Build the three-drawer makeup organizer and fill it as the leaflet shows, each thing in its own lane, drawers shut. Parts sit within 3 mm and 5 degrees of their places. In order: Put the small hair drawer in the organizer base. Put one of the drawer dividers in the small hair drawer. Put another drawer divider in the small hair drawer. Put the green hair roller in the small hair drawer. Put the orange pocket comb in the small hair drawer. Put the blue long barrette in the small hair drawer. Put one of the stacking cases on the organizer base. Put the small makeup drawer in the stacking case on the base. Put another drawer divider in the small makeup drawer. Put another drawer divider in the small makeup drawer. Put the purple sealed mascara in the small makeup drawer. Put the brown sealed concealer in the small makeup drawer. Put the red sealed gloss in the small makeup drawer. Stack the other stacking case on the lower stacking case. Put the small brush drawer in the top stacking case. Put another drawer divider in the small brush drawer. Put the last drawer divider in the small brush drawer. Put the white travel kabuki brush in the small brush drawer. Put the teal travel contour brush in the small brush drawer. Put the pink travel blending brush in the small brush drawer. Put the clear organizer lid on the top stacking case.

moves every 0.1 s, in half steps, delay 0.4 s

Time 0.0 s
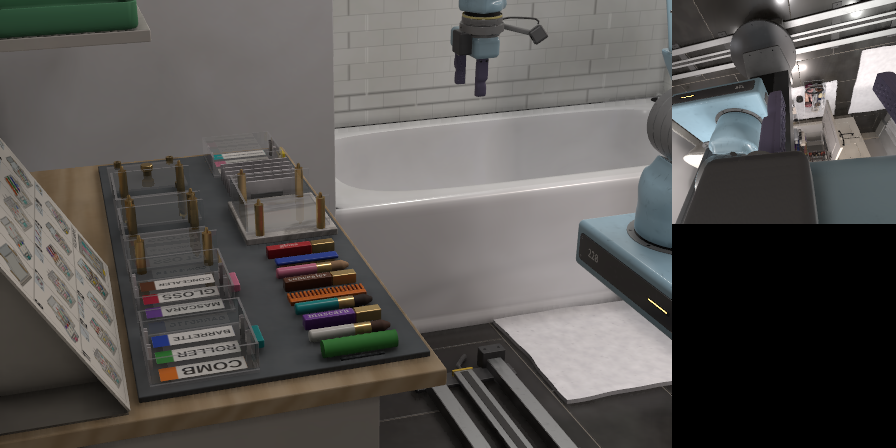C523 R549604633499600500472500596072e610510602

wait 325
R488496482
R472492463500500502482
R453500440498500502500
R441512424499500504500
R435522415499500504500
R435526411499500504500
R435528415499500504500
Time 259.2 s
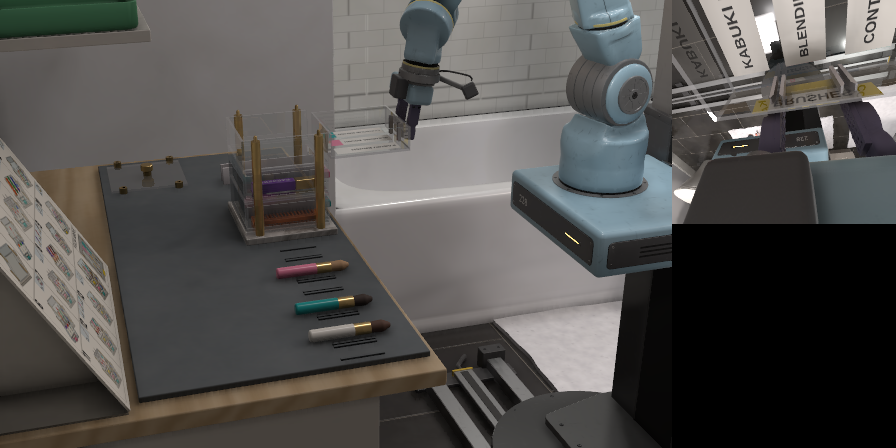C523 R521628651483598496473499596043e579513649

hold
hold
hold
hold
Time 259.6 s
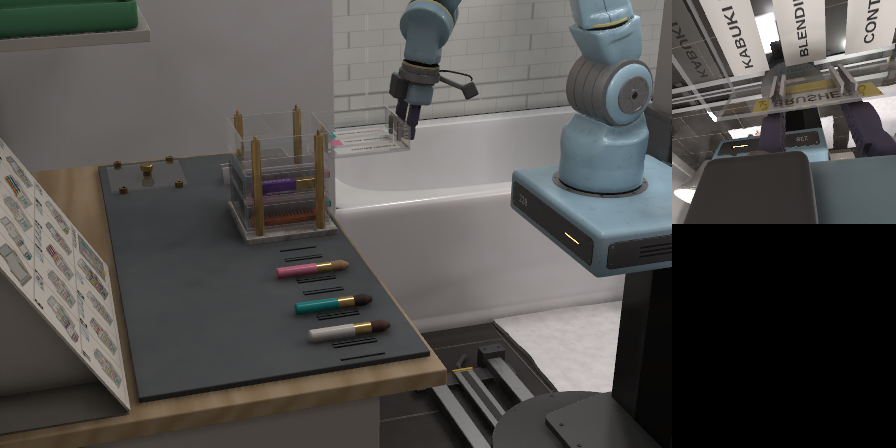C523 R521628651483598496473499596043e579513649

hold
R485498497
R470500492498500502500
R450502486
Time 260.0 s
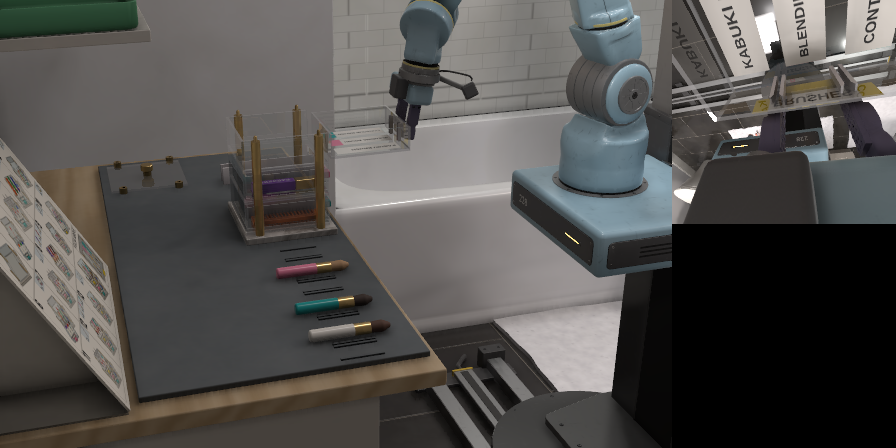C523 R521628651483598496473499596043e579513649

R437500482e460518476
R428498480e455522470
R424498477e454524473
R422498479e452528477
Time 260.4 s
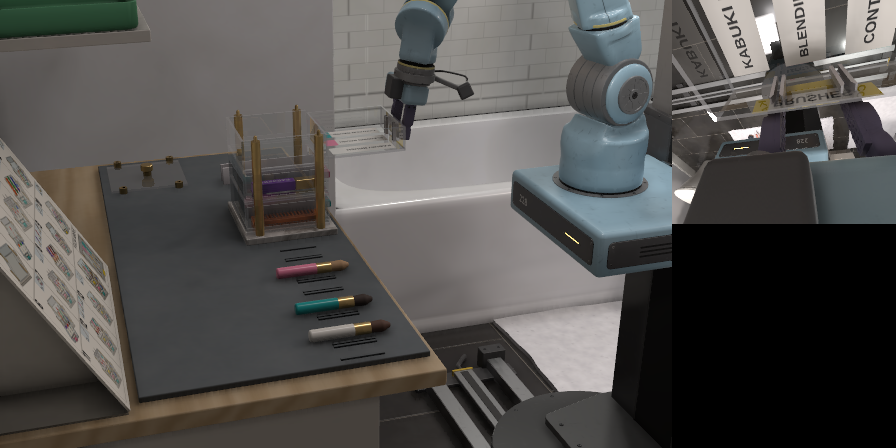C523 R518628650483598496473500596043e577514649

R424500479
R437500482
R448500486
R465500491
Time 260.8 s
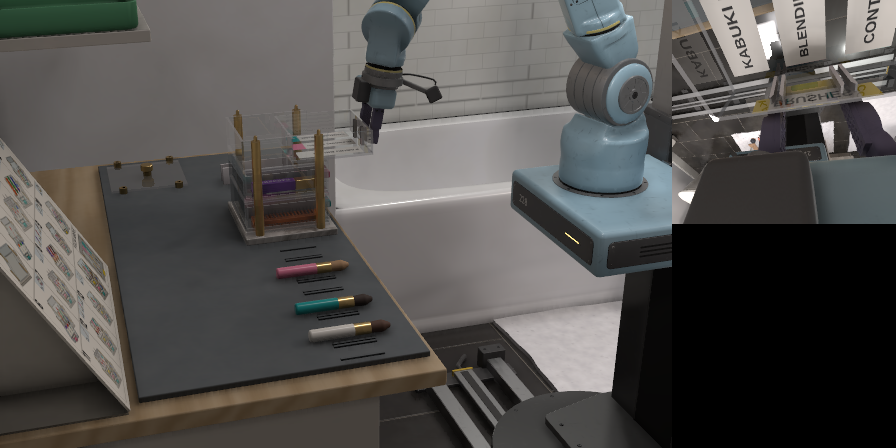C523 R503627646483598496473500596043e568519643

R478500494
R491500498
R498502500500498500511
hold
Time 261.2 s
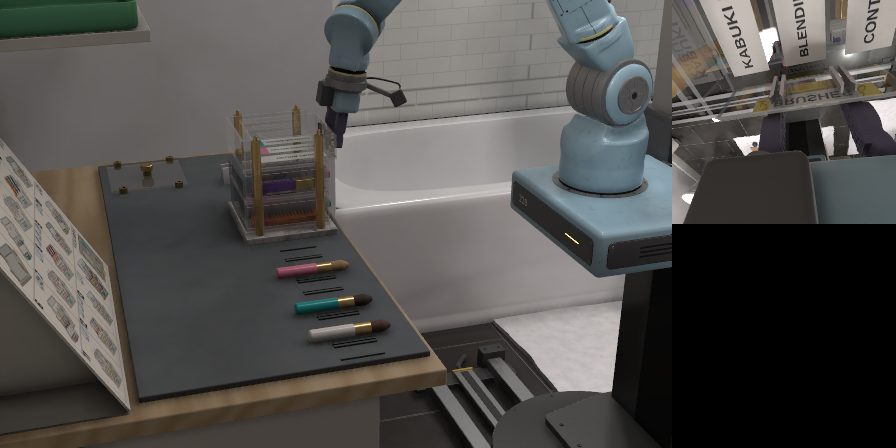C523 R489628642483598496473499596043e559524639

hold
hold
hold
hold
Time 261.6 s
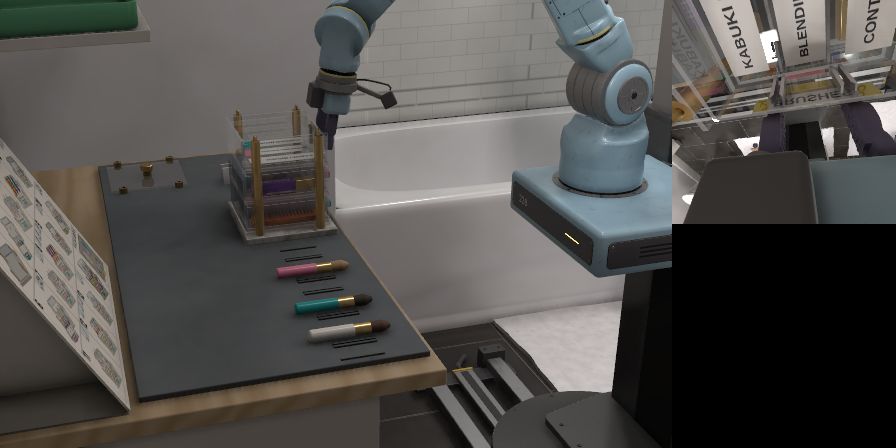C523 R486628641483598496473499596044e557526639

hold
hold
hold
hold
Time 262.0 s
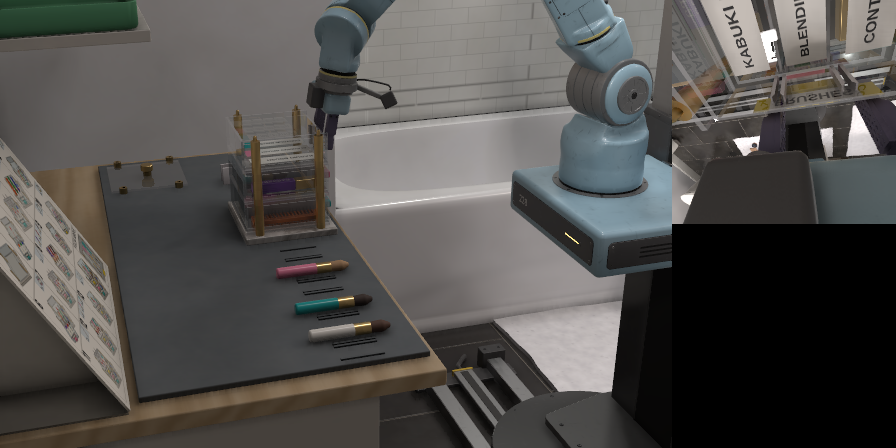C523 R486628641482598496472499596054e557526639

hold
hold
hold
hold
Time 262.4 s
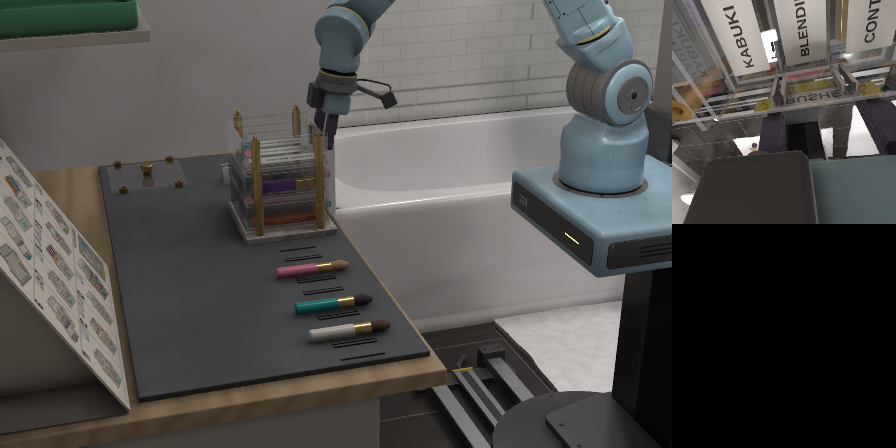C523 R486628641482598496472499596054e557526639

hold
hold
hold
hold
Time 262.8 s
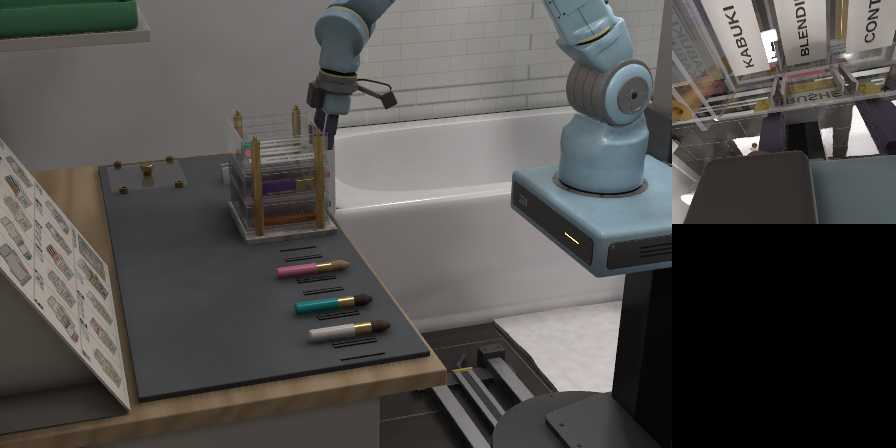C523 R486628641482598496472499596054e557526639

hold
hold
hold
hold
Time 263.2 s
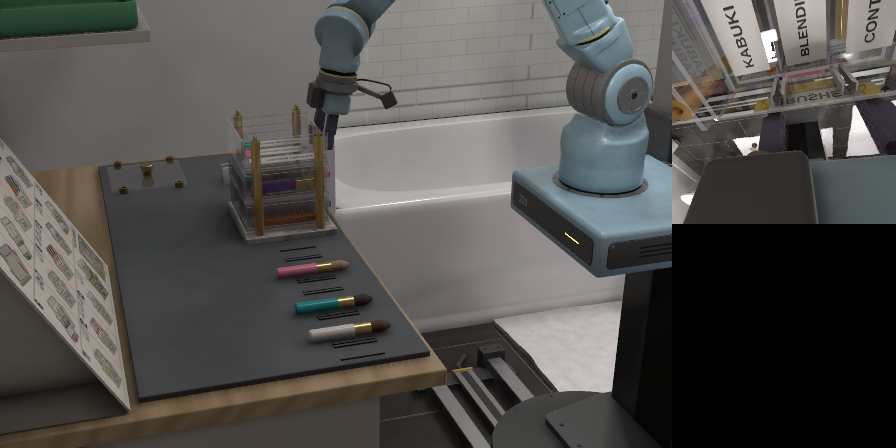C523 R486628641482598496472499596054e557526639

hold
hold
hold
hold
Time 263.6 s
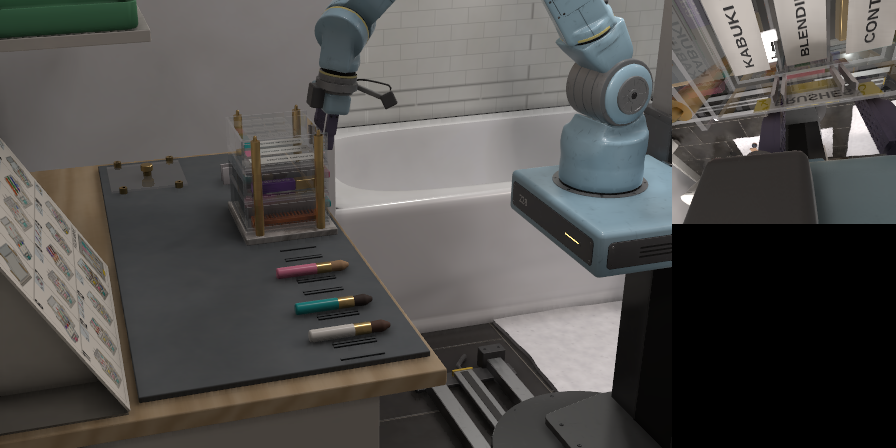C523 R486628641482598496472499596054e557526639

hold
hold
hold
hold
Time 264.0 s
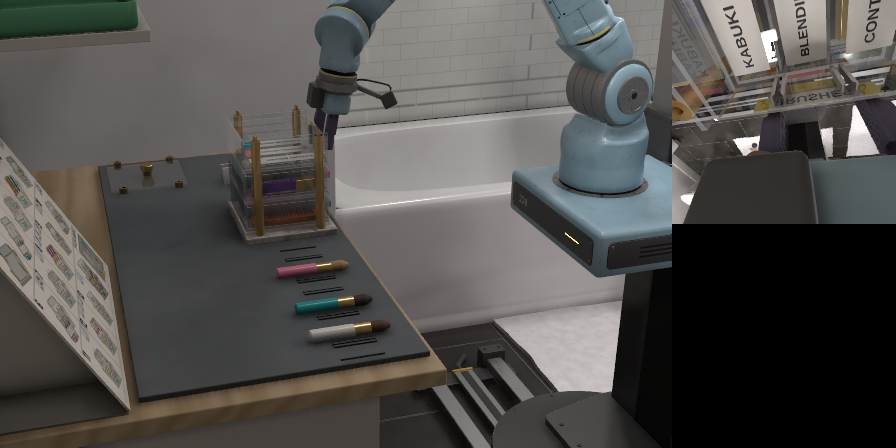C523 R486628641482598496472499596054e557526639

hold
hold
hold
hold
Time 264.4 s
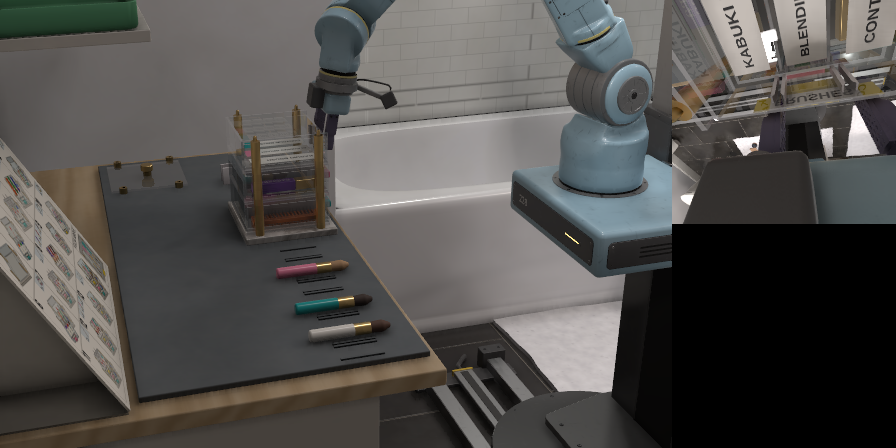C523 R486628641482598496472499596054e557526639

hold
hold
hold
hold
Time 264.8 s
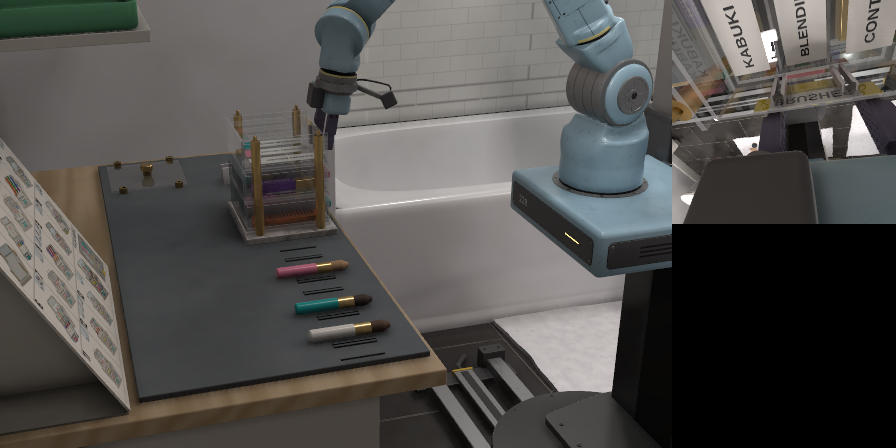C523 R486628641482598496472499596054e557526639

hold
R500478498
R501454496
R500428500
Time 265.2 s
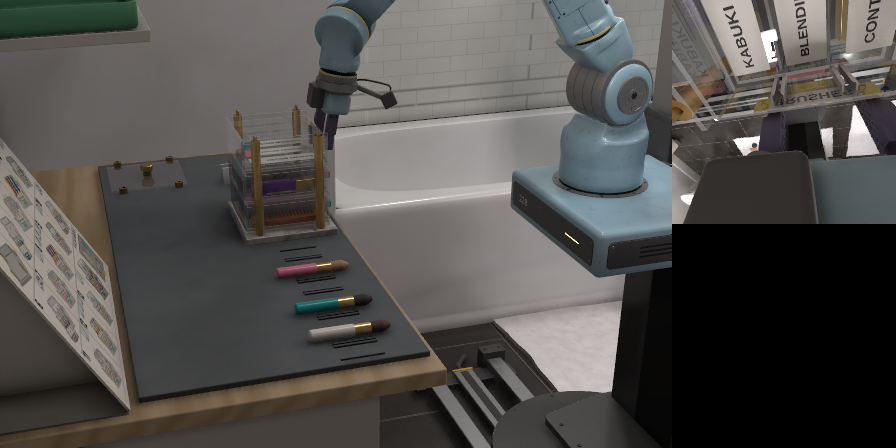C523 R486628641482598496472499596054e557526639

R496418509500500500460
R486424530500500498460
R474444552501502494460
R460474574502502491466
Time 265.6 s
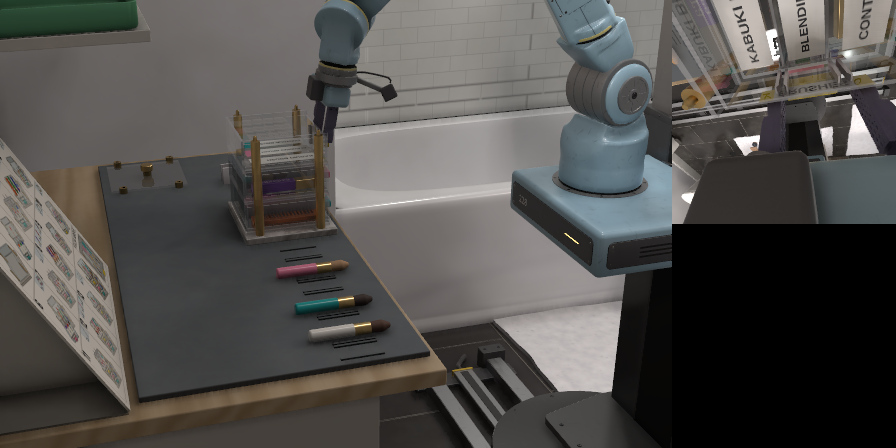C523 R486623640482598496472499596054e559524639

R455500587502500491500
R453520589502500491500
R453534589502500491500
R456546585503500493500
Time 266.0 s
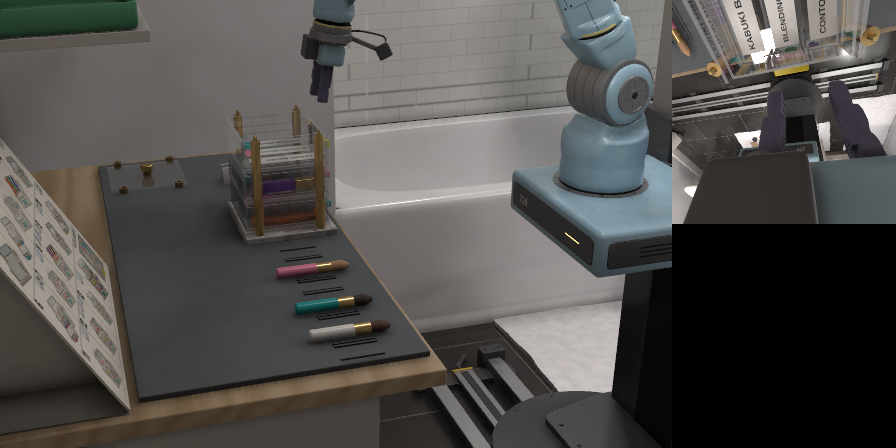C523 R484608647484599496473500596030e563521643

R460554582503500493500e432550526
R462560575503500493500
R465570568503502493500
R470578561501502496500
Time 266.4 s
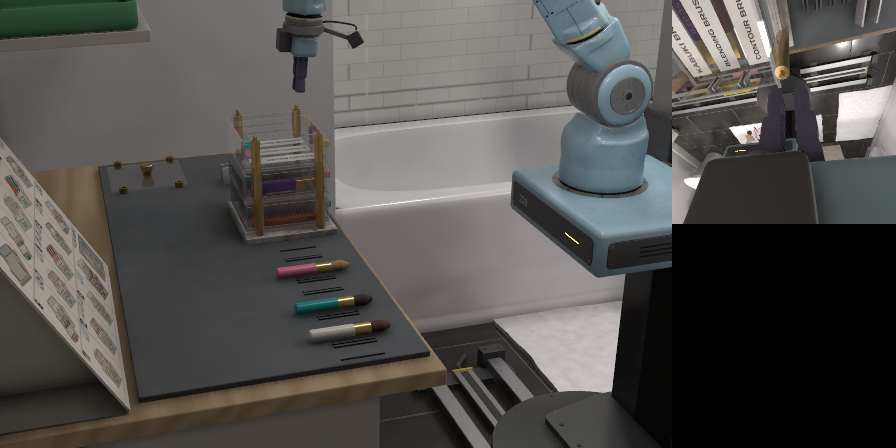C523 R474610666491600498473499596008e550528649

R474586552501500496500
R481588539
R487588525
R492570512
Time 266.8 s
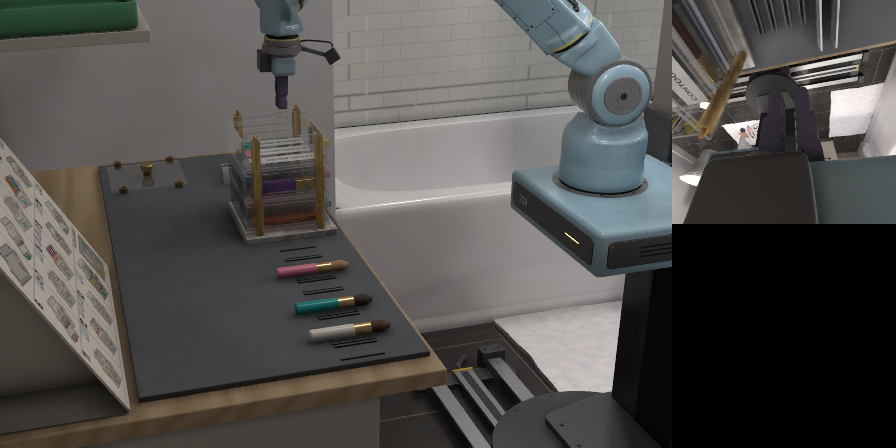C523 R465623682497600500473499596008e536540656

R498546502
R500522500
hold
hold
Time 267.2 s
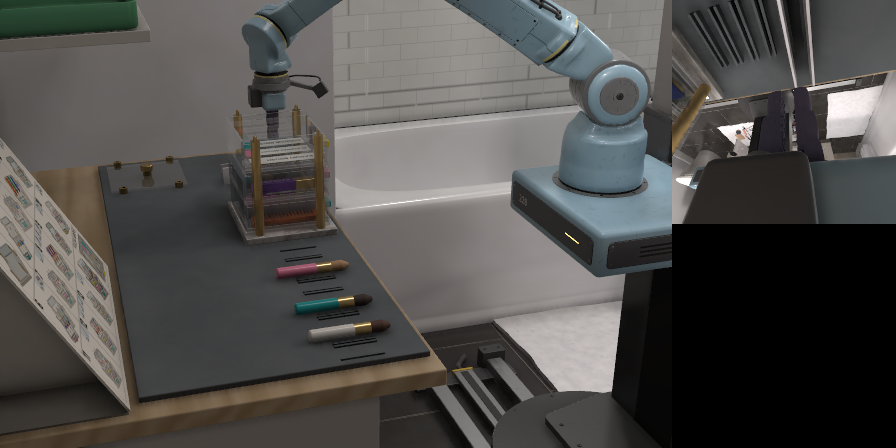C523 R461642691499600501473499596008e525552662

hold
hold
hold
hold
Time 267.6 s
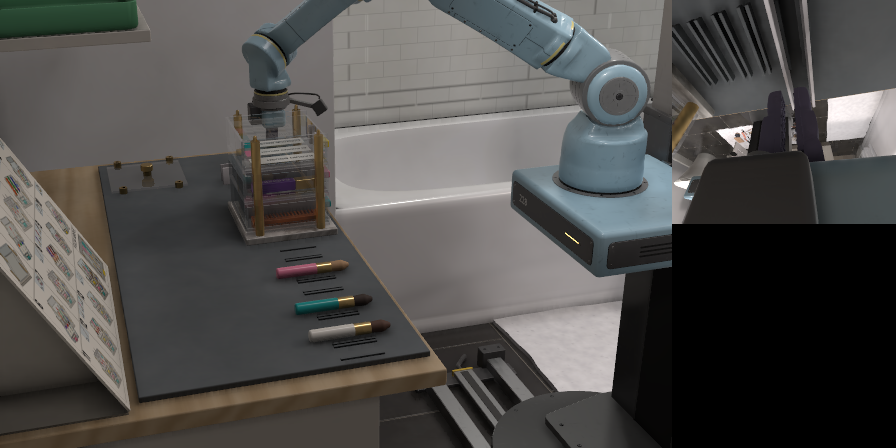C523 R460649692499600501473499596008e523555663

hold
hold
hold
hold
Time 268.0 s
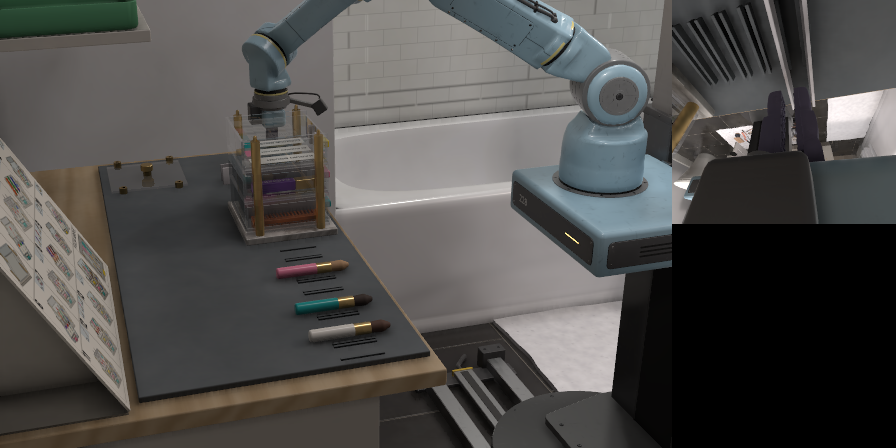C523 R460649692499600501473499596008e523555663

hold
hold
hold
hold
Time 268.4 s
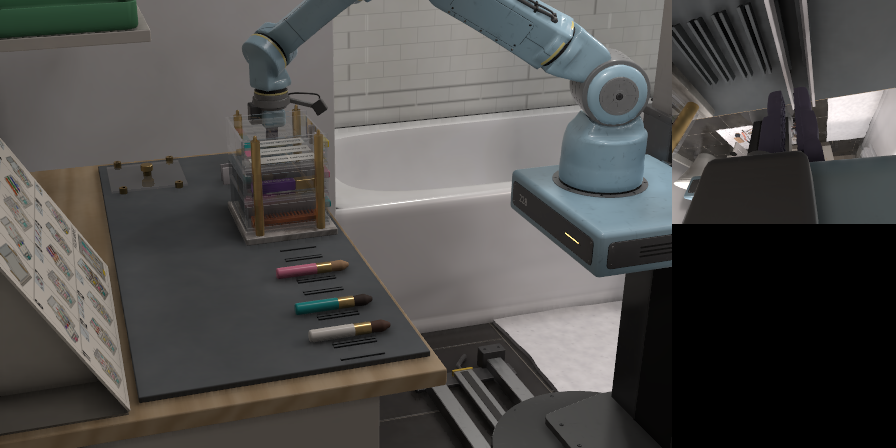C523 R460649692499600501473499596008e523555663

R487504497500500498500
R476510493
R478524492
R485530495502500500500
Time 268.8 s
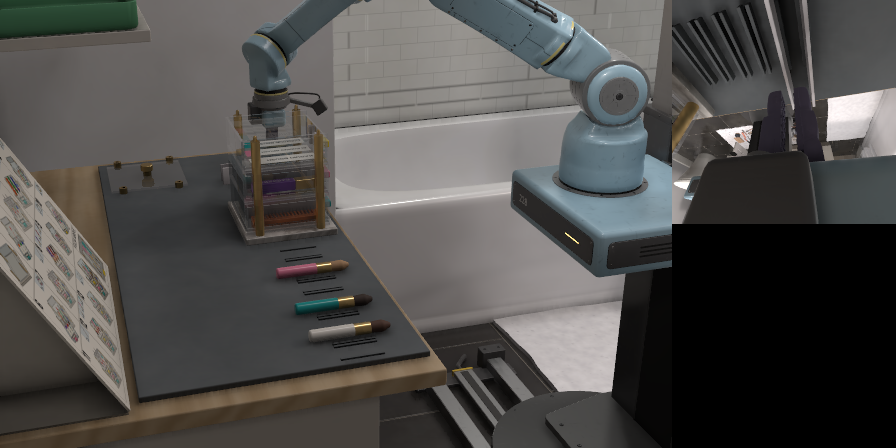C523 R460649692499600501473499596008e523555663

R492528500
R496520503
R501510504
hold
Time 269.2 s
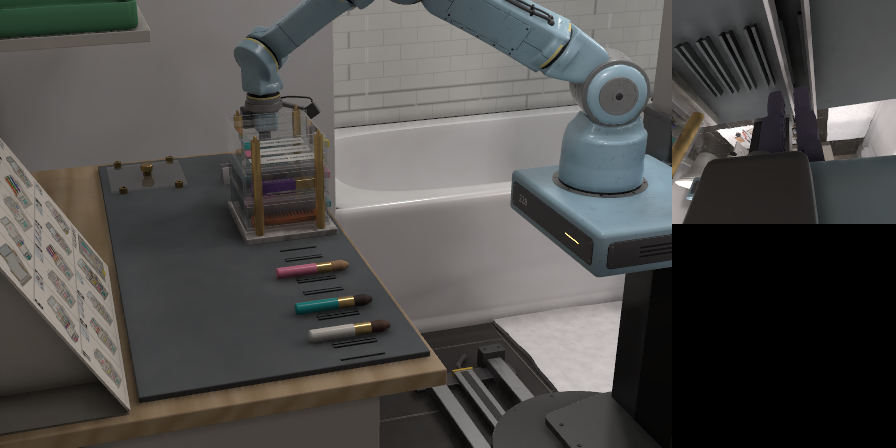C523 R457651690500600501473499596008e521559662

hold
R500500500500500500491
hold
hold
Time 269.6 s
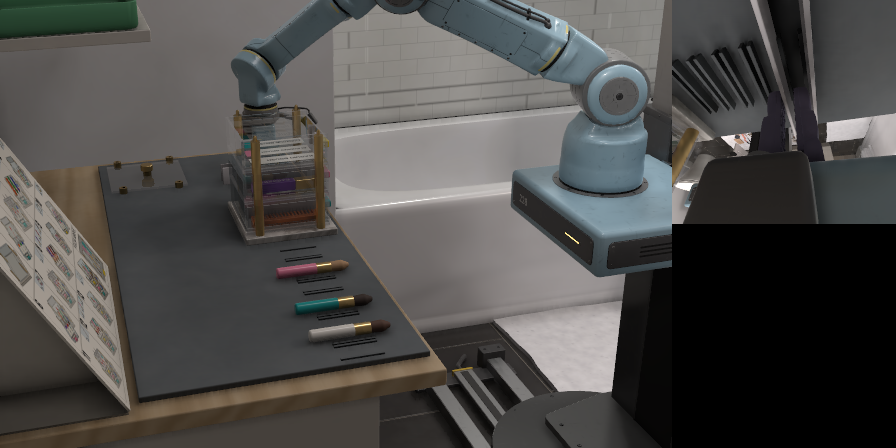C523 R455655691500600502473498596008e519563663

hold
hold
hold
hold
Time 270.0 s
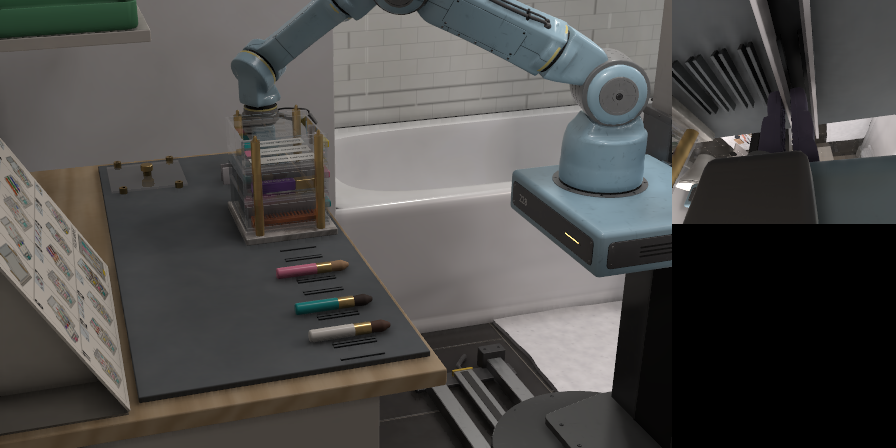C523 R455656691500600502473498596002e519563663

hold
hold
hold
hold
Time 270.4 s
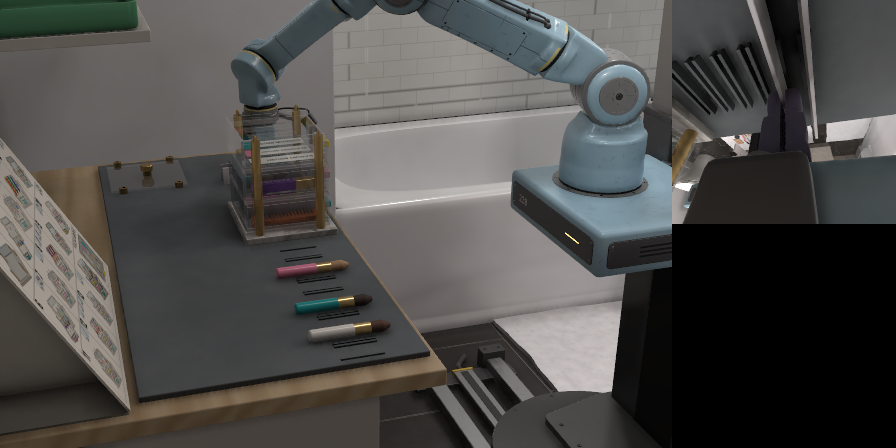C523 R455656691500600502473498596001e519563663

hold
hold
hold
hold
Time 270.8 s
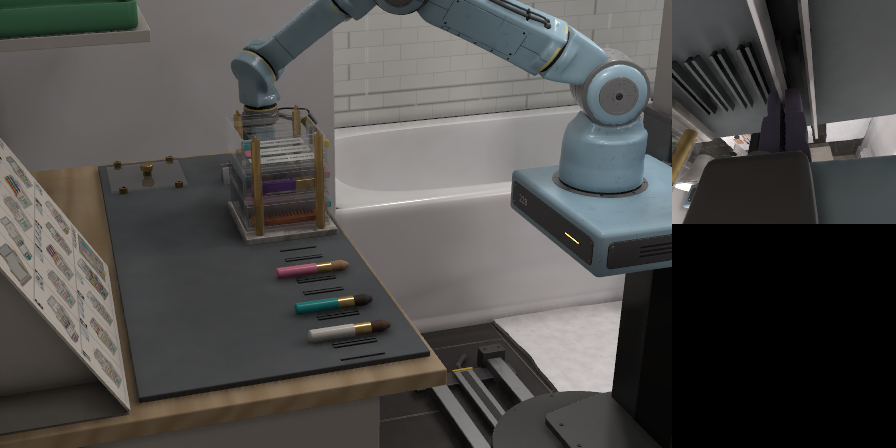C523 R455656691500600502473498596001e519563663

hold
R500478498
R500456498
R502428498
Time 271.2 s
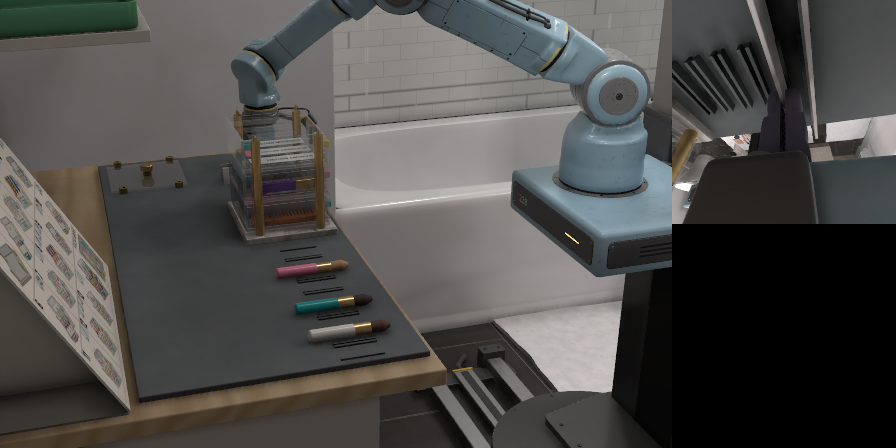C523 R455656691500600502473498596001e519563663

R501412496e526458488
R505402483e530454479
R508406468498500500500
R511410455
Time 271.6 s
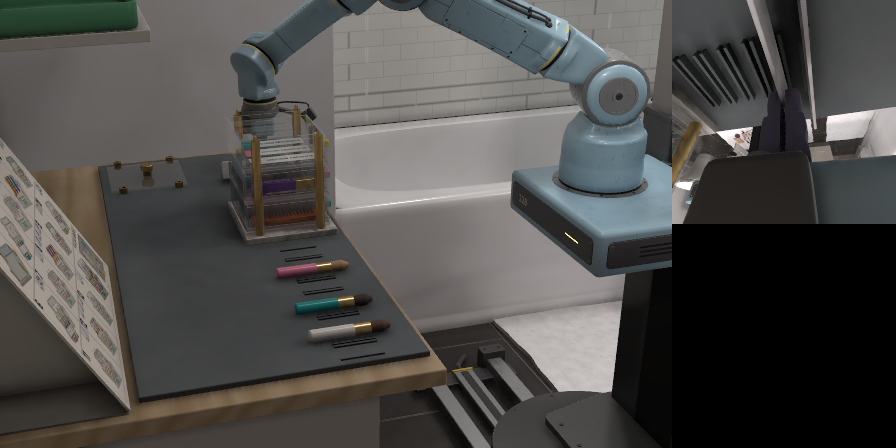C523 R455651691500600502473498596001e520560662

R513416446500500502500
R515424436500500502500
R518430429
R521438422498500502500
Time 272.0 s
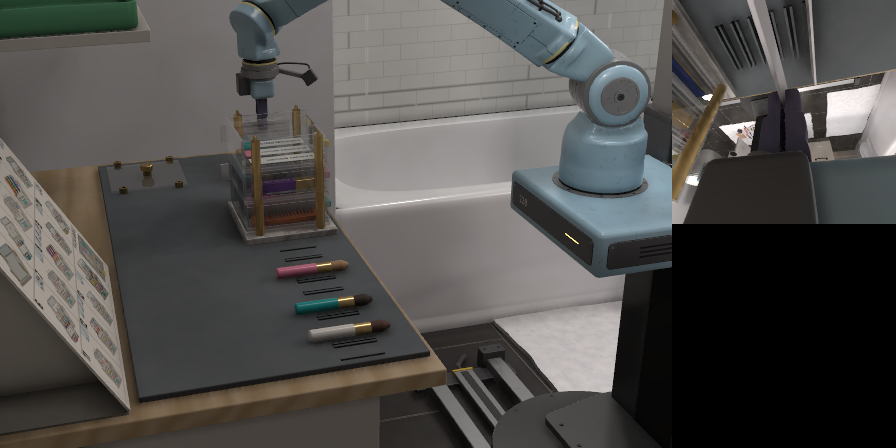C523 R456631687499600501473499596001e527550659

R521444416
R522450410498500502500
R522462408498500502500
R525476405e535480454
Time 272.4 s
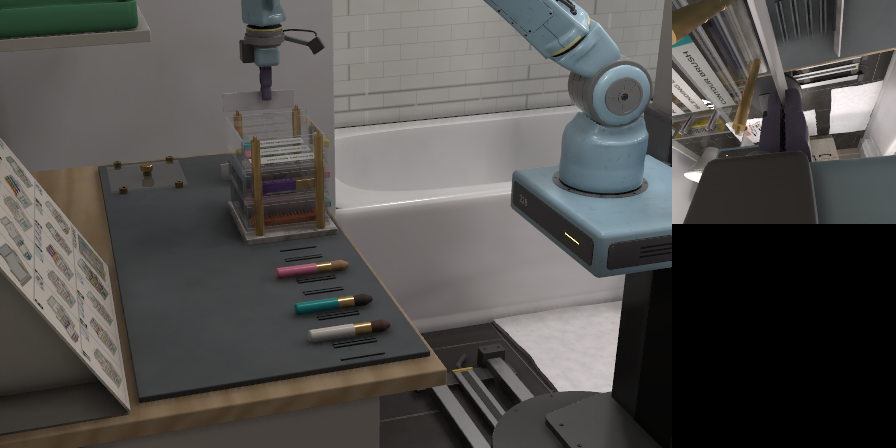C523 R460614673498600501473498596001e536540652

R524494407500500502500
R519522423500500502500
R515542446
R508546470
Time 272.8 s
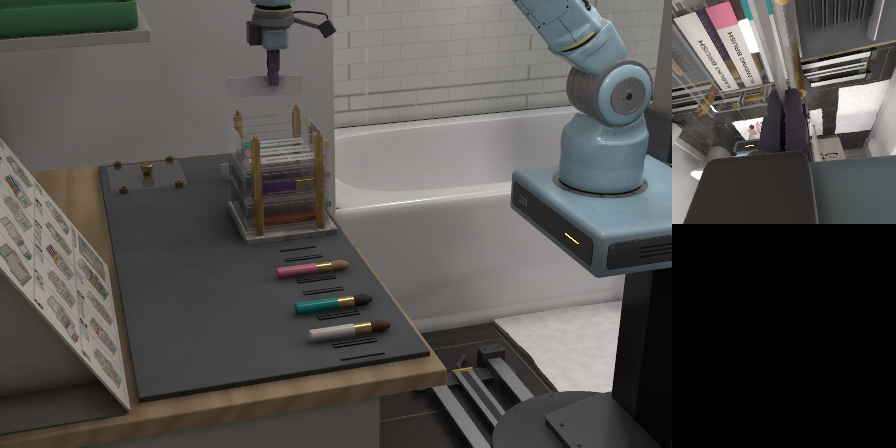C523 R465603654495600500474499596001e545533644

R503538487
R500522500
hold
hold
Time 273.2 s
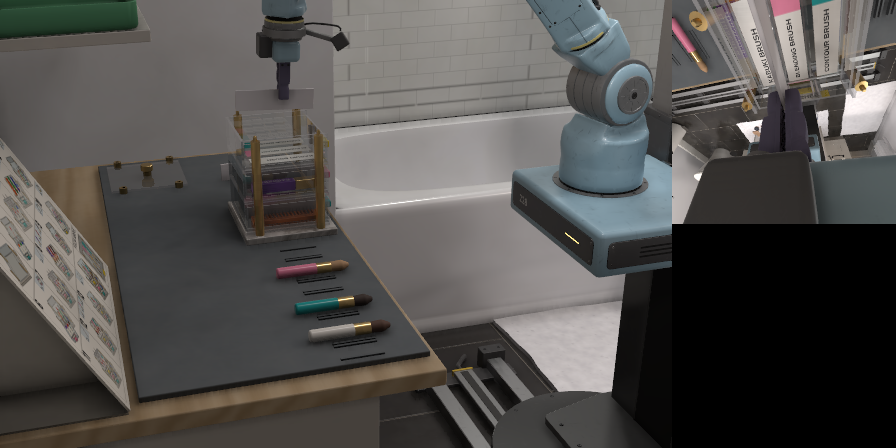C523 R469607638494600500474499596001e549532635

hold
hold
hold
hold
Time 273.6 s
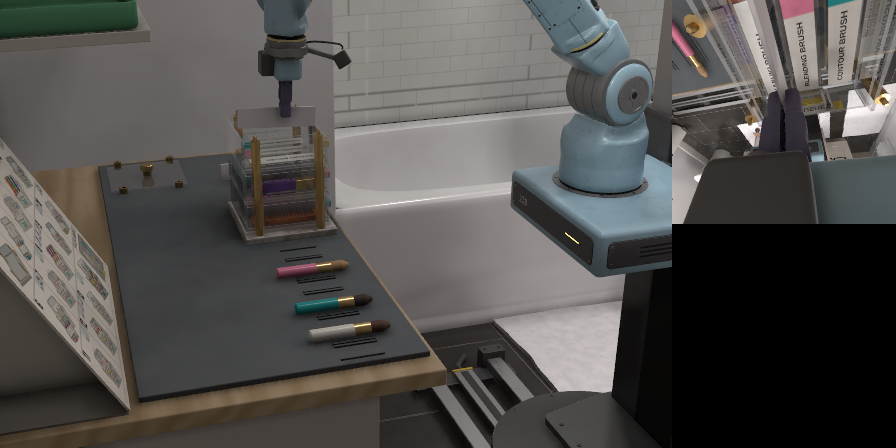C523 R470612636494600500474499596001e548533634

hold
hold
hold
hold
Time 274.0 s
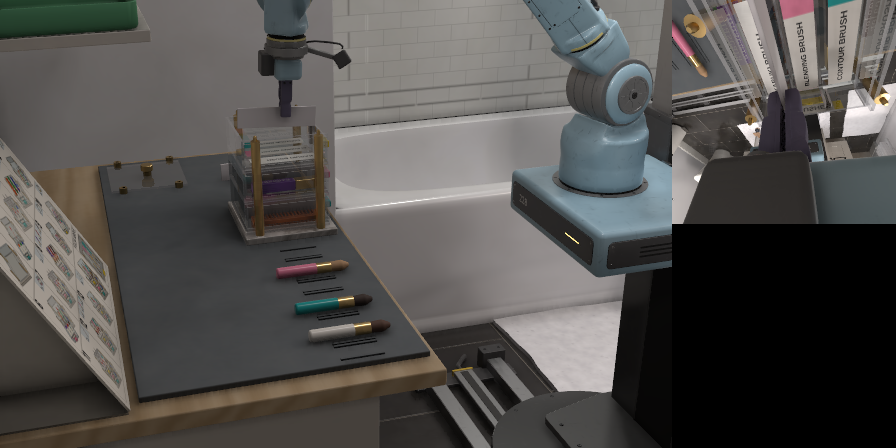C523 R470612636494600500474499596001e548533634

hold
hold
hold
hold
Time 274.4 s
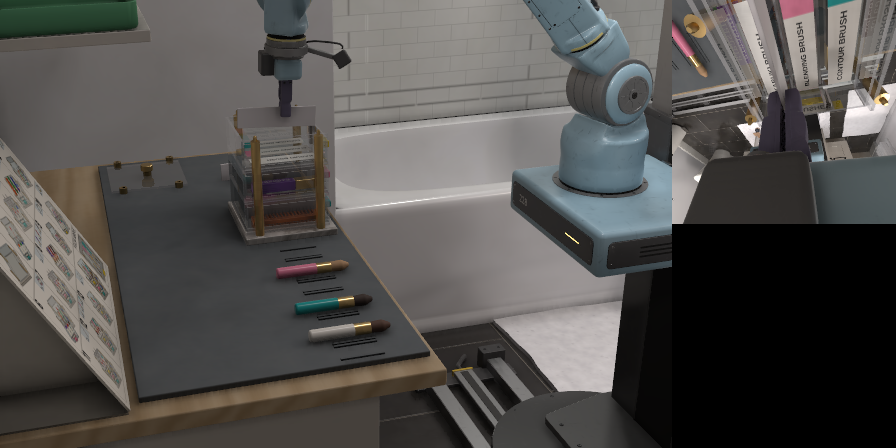C523 R470612636494600500474499596001e548533634

hold
hold
hold
hold
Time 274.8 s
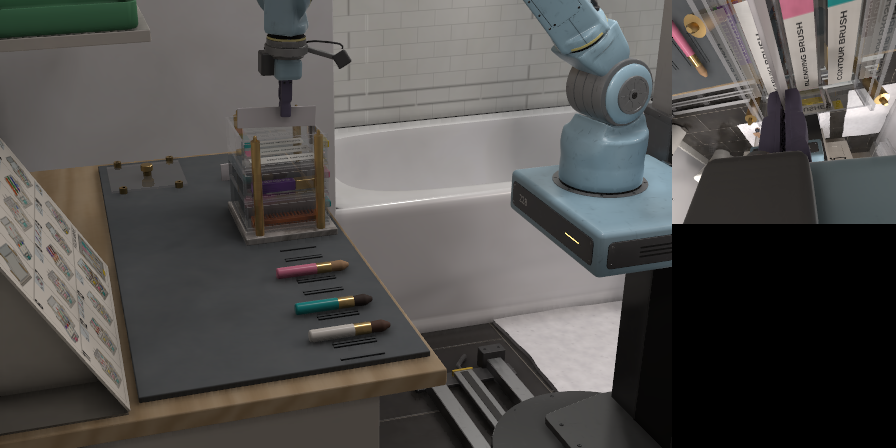C523 R470612636494600500474499596001e548533634

hold
hold
R502508500498498502500
R504516501
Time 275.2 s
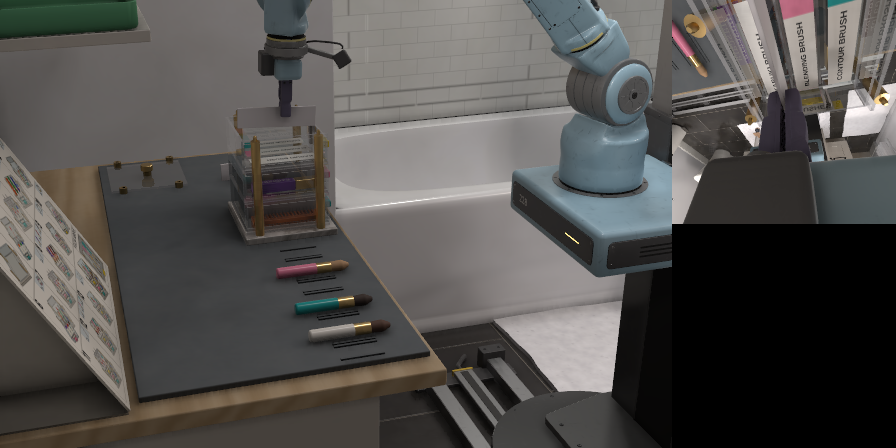C523 R470612636494600500474499596001e548533634

R507518503
R509516502
R507516503501500496500
R502516500503500493500
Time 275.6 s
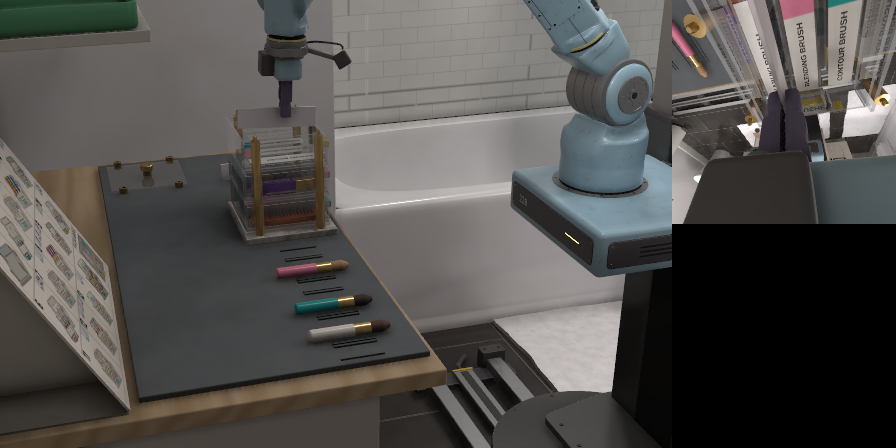C523 R470612636493600499473499596001e549533634

R498518498502500491500
R498518498502500491500
R496522499
R495524497
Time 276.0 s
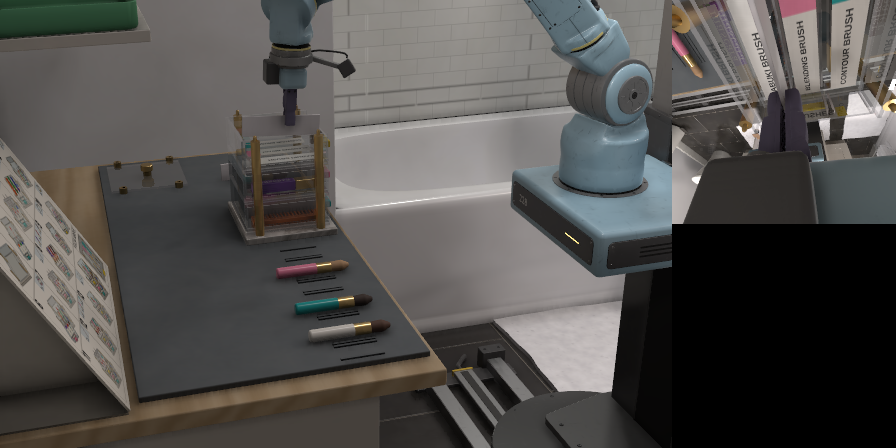C523 R471616637494600499473499596001e548533634

R498522498
R500516500
R500508500
hold
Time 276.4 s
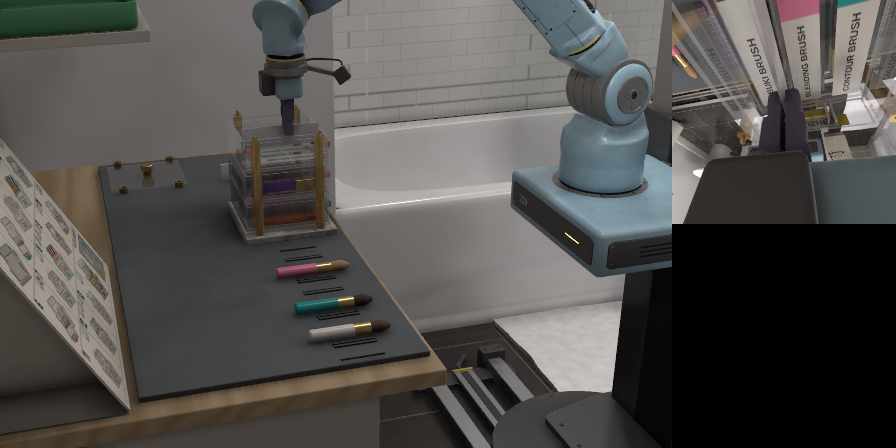C523 R470620636499600501473499596001e545536633

hold
hold
hold
R500500500500500500510
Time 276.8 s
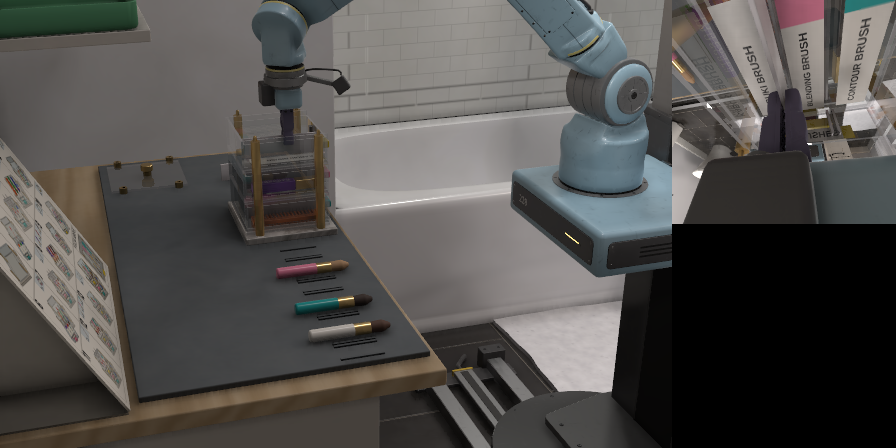C523 R470624636499600501473499596001e543538633

R500500500500500500503
hold
hold
hold
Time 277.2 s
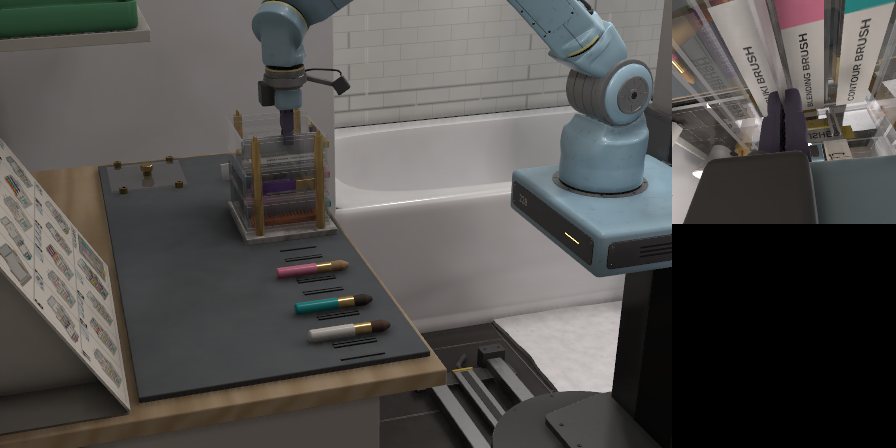C523 R470624636499600501473499596001e543538633

hold
hold
hold
hold
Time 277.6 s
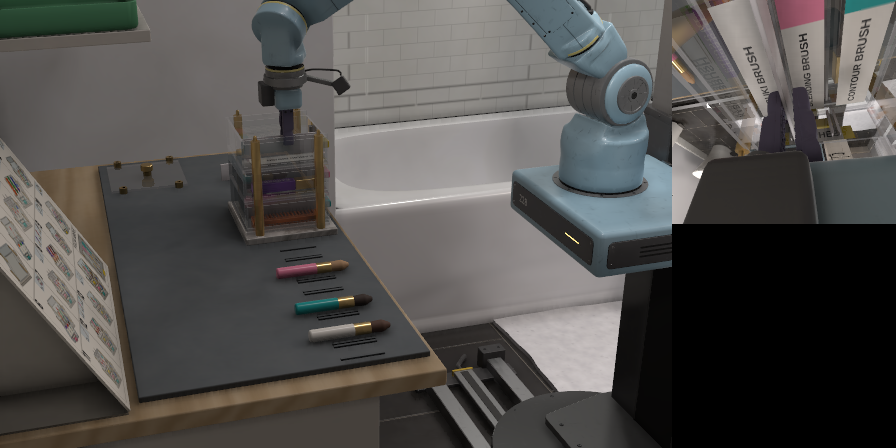C523 R470624636499600501473499596008e543538633

hold
hold
hold
hold
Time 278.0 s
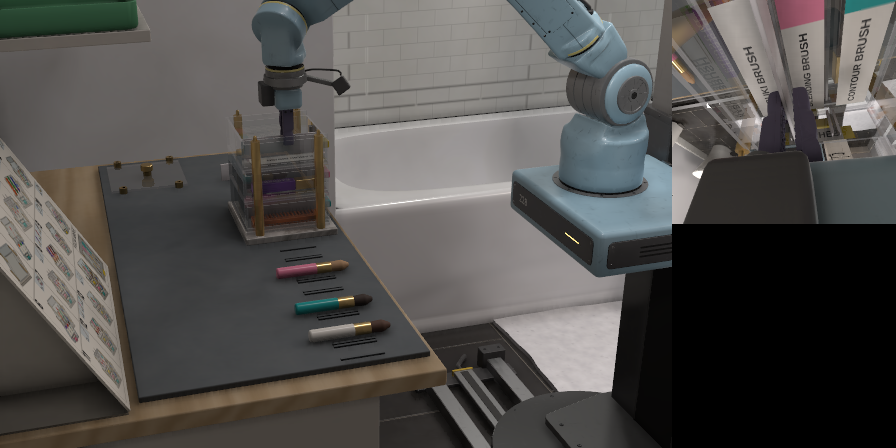C523 R470624636499600501473499596008e543538633

hold
hold
hold
hold
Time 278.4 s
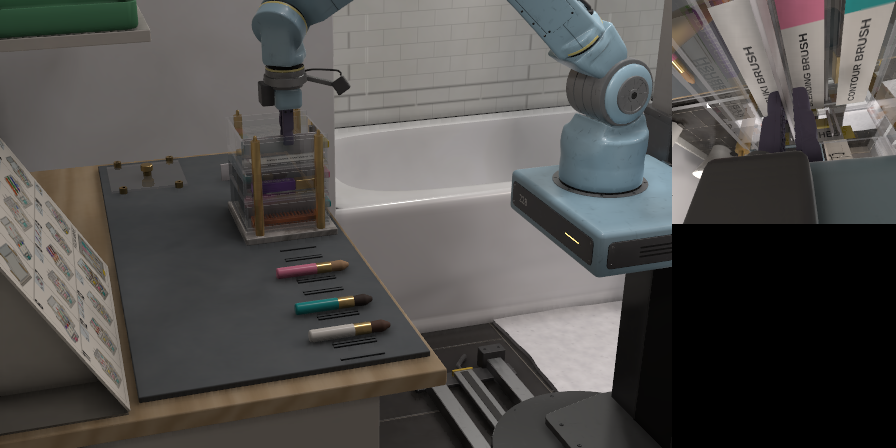C523 R470624636499600501473499596008e543538633

R500478498
R500454500
R499440516
R494446538
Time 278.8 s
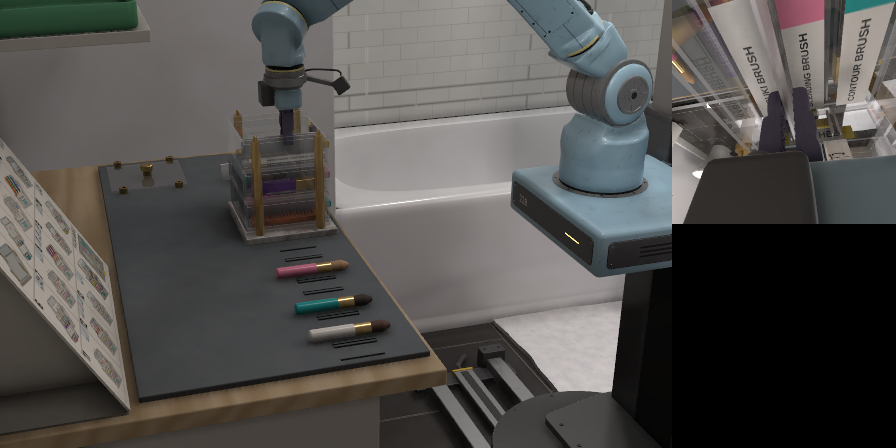C523 R470624636499600501473499596008e543538633

R486464568
R481486596e482504541
R480508608e474512542
R481522606
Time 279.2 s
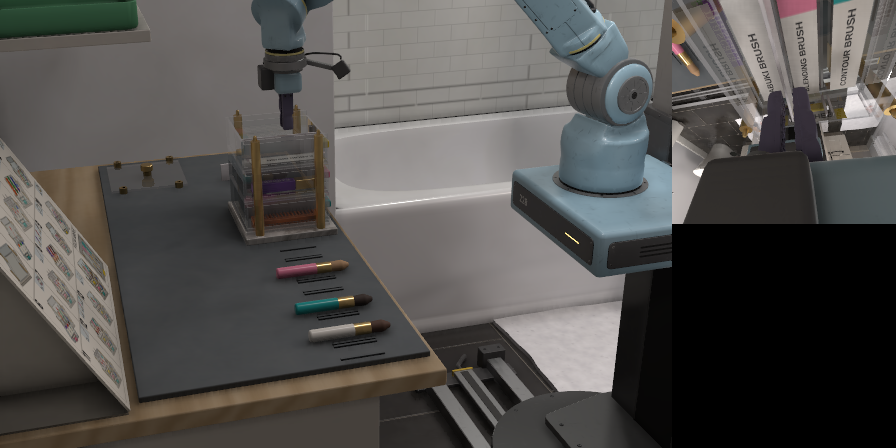C523 R470616637499600501473499596008e546535634

R480532602
R480542602
R481552596
R482560590
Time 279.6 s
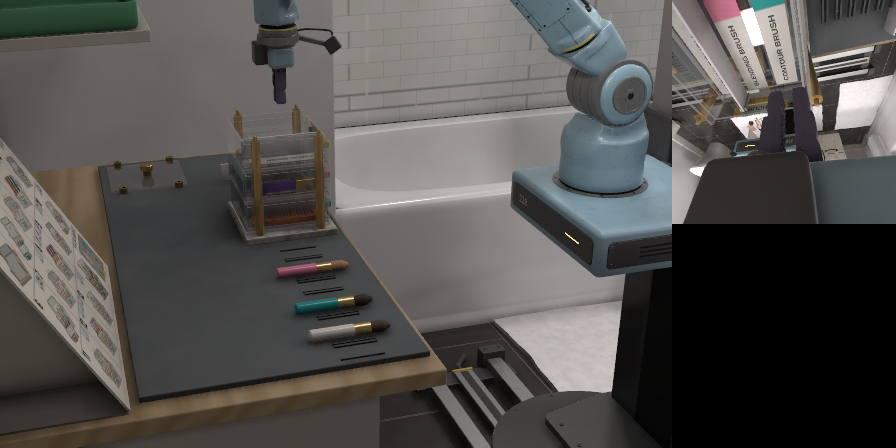C523 R467612656500600501473499596008e542535643

R484570583500502502500
R487580574
R489586555
R492588542
